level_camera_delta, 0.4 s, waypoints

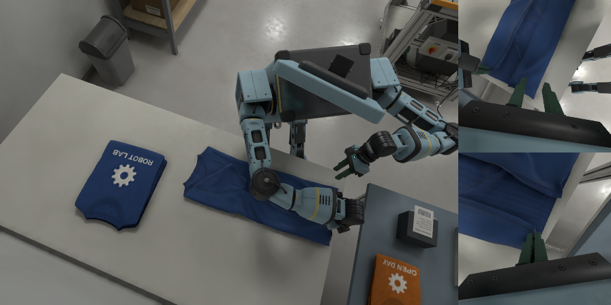R 449 1095 192, 0 100 -4, 97 1 25, 3. L 476 1001 385, -43 89 -18, 10 25 96, 33. Base. Camera 1159, 3 91 42, 100 -4 0

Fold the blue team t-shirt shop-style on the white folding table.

R512521522500490500503 B500500500
